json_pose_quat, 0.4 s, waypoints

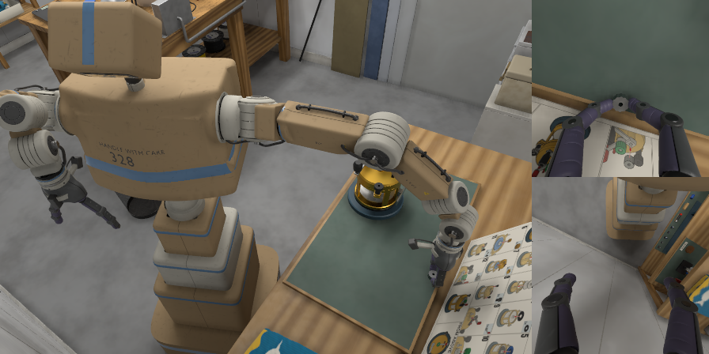R 265 -101 286, 0 0 -100, 0 100 0, 126, tips 0 -74 146, 0 74 147. L 169 744 28, 0 0 -100, -100 6 0, 19, tips 0 18 145, 0 -17 145. Base. Camera 726 461 999, -66 -16 -74, -15 98 -8
{"right": {"position": [0.265, -0.101, 0.286], "rotation": [0.001, 0.000, -1.000, 0.000], "gripper": 0.126, "thumb": [0.000, -0.074, 0.146], "index": [0.000, 0.074, 0.147]}, "left": {"position": [0.169, 0.744, 0.028], "rotation": [0.000, -0.687, 0.727, 0.001], "gripper": 0.019, "thumb": [0.000, 0.018, 0.145], "index": [0.000, -0.017, 0.145]}, "base": [0.000, 0.000, 0.000]}

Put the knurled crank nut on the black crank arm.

{"left": {"position": [0.167, 0.742, 0.052], "rotation": [-0.001, -0.693, 0.721, 0.001], "gripper": 0.004, "thumb": [0.000, 0.004, 0.140], "index": [0.000, 0.003, 0.137]}}
